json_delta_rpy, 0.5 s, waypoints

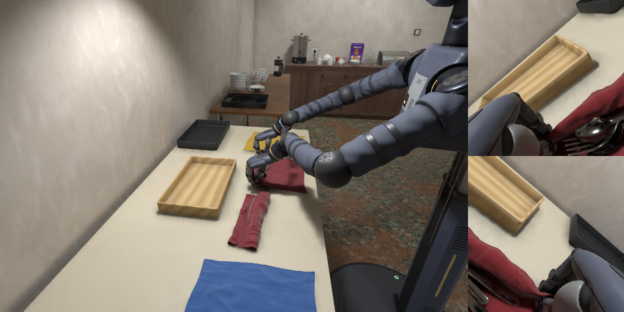R 636 -202 832, 14 2 -99, 98 13 14, 0, tips 15 38 125, 21 49 125, 3 46 125, -12 47 122, -28 83 109. L 605 34 833, 13 2 -99, -98 -13 -13, 0, tips 14 -39 125, 21 -50 126, 5 -47 126, -12 -47 122, -28 -49 109. Base. Camera 375 970 1409, 29 -85 -44, -95 -32 -1

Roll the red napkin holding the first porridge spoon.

{"right": {"position": {"x": -12.4, "y": -2.6, "z": 16.7}, "rotation": {"roll": 1.7, "pitch": -12.2, "yaw": 0.0}, "thumb": {"thumb_x": 3.9, "thumb_y": 29.7, "thumb_z": -13.7}, "index": {"index_x": -2.2, "index_y": -17.3, "index_z": -8.5}, "middle": {"middle_x": 1.4, "middle_y": -7.6, "middle_z": -4.5}, "ring": {"ring_x": 0.0, "ring_y": 0.5, "ring_z": -0.4}, "little": {"little_x": 0.0, "little_y": -1.6, "little_z": 0.0}}, "left": {"position": {"x": -8.4, "y": -0.9, "z": 17.6}, "rotation": {"roll": 1.4, "pitch": -12.4, "yaw": -0.2}, "thumb": {"thumb_x": 4.2, "thumb_y": -32.1, "thumb_z": -14.6}, "index": {"index_x": -1.9, "index_y": 17.5, "index_z": -7.9}, "middle": {"middle_x": 0.3, "middle_y": 8.7, "middle_z": -4.5}, "ring": {"ring_x": 0.0, "ring_y": 0.1, "ring_z": 0.0}, "little": {"little_x": 0.1, "little_y": 0.0, "little_z": 0.0}}}
